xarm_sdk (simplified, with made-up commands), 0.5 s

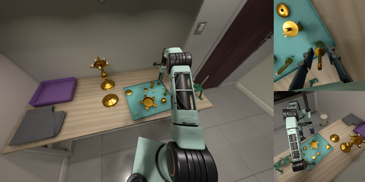R 696 62 853, 0 0 -100, 98 20 0, 40. Base. Camera -6 151 1503, 61 13 -78, 21 -98 0
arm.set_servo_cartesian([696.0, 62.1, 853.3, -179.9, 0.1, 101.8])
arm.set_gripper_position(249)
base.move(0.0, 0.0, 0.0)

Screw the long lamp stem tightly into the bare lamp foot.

arm.set_servo_cartesian([696.0, 62.1, 853.4, -179.9, 0.1, 101.8])
arm.set_gripper_position(3)
